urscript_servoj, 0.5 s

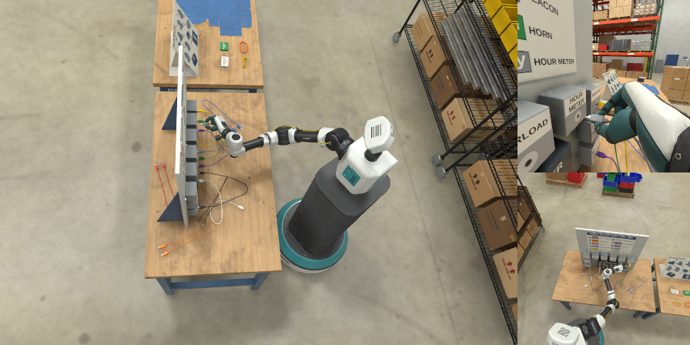R joints 18 49 77 -31 -83 118, 426 -728 288, 37 -69 -62, -49 -71 50, 4, tips 15 32 124, 16 56 125, 6 45 63, -10 42 56, -22 42 51. Torso joints 359. Base. Camera 1080 215 1968, -37 -29 -88, -77 62 12
servoj([0.3204, 0.8477, 1.3510, -0.5406, -1.4417, 2.0593])
rq_move(245)
set_thumb([0.015, 0.032, 0.124])
set_index([0.016, 0.056, 0.125])
set_middle([0.006, 0.045, 0.063])
set_ring([-0.010, 0.042, 0.056])
set_little([-0.022, 0.042, 0.051])
set_torso([0.359])
set_base([0.000, 0.000, 0.0000])

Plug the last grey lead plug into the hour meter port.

servoj([0.3689, 0.8152, 1.2983, -0.5887, -1.4334, 2.0587])
rq_move(255)
set_thumb([0.016, 0.045, 0.120])
set_index([0.018, 0.043, 0.120])
set_ring([-0.010, 0.043, 0.056])
set_little([-0.021, 0.041, 0.052])
set_base([0.000, 0.000, 0.0001])
